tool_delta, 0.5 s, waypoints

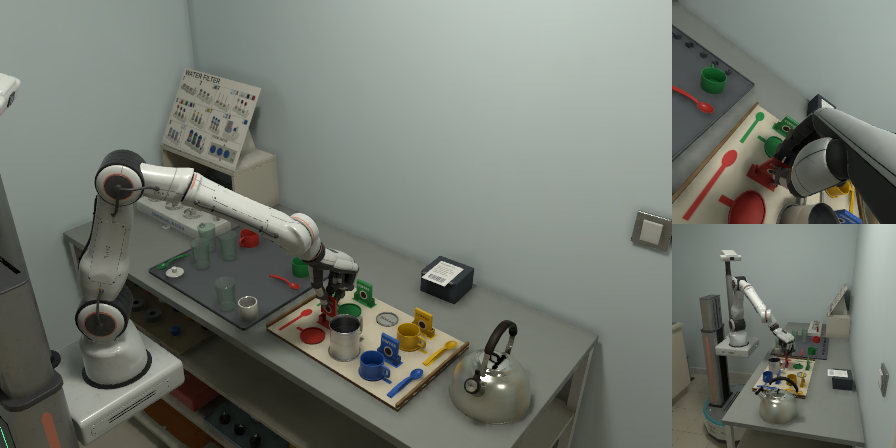R -28 1010 1422, -2 100 -2, 68 3 73, 3, tips 21 55 176, 34 79 178, 9 80 178, -15 61 79, -31 59 72. Base. Camera 1113, 0 48 88, 100 1 0

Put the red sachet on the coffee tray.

R500501529503500502497t501510497i499494498m499495498r500500500l501500500 B500500500
